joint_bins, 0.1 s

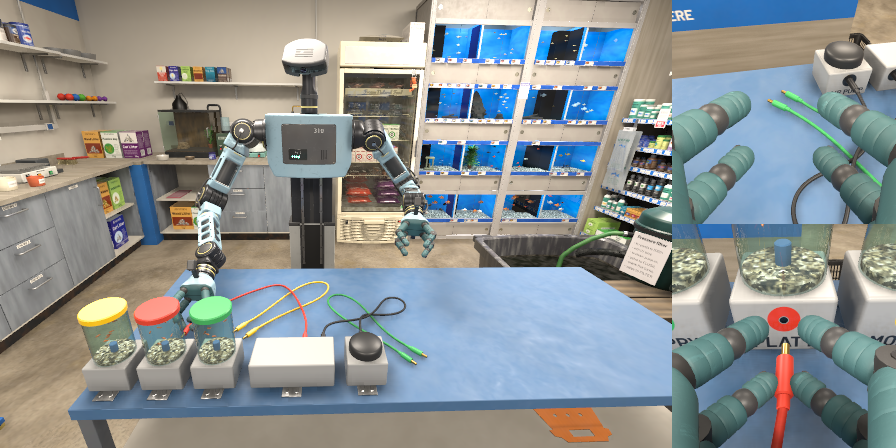R joints 16 30 -31 76 147 19 -17, 653 -278 919, 95 1 -33, 0 -100 -1, 15, tips 19 -16 131, 19 15 131, -19 11 129, -19 -11 129. L joints -27 37 10 125 34 -25 93, 502 309 1042, 93 -19 -33, -20 -98 0, 36, tips 19 26 131, 19 -26 131, -19 -26 131, -19 26 131. Torso joints 820. Base. Camera 1287 52 1411, -93 4 -35, 4 100 1

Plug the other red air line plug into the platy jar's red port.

130 128 127 126 129 127 128 34 128 128 128 128 128 128 128 128 128 128 128 128 128 128 128 128 128 128 128 82 128 128 128 128 128 128 128 128 128 128 128 128 128 128 128 128
